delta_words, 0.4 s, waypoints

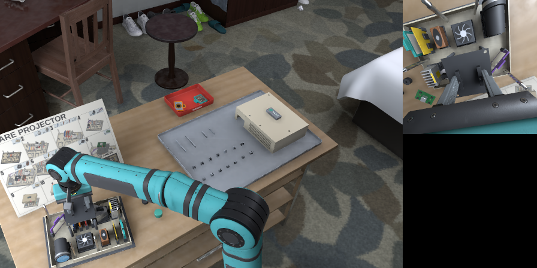R -351 1115 720, 0 100 0, -93 0 -37, 51. Camera 1216, 4 72 70, 100 -6 0

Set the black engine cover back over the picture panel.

R left 1 down 3 near 1 tipaway 0 close 12
